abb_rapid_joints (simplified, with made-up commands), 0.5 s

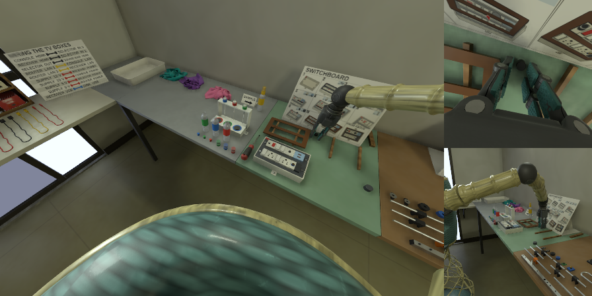R joints 116 38 43 89 -66 -62 -129, 830 -292 22, 0 0 -100, -25 -97 0, 27. Torso joints 579. Base. Camera 123 23 602, 60 20 -77, 31 -95 0
MoveAbsJ [115.7,37.9,42.9,88.9,-66.4,-61.9,-129.3], v10, fine, tool0;
g_MoveTo 27.0;
Set_torso [579.4];
Set_base [0.0,0.0,0.0];

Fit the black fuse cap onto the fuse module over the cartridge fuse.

MoveAbsJ [115.7,37.9,42.9,88.9,-66.3,-61.9,-129.3], v10, fine, tool0;
g_MoveTo 0.0;
Set_base [0.0,0.1,0.0];
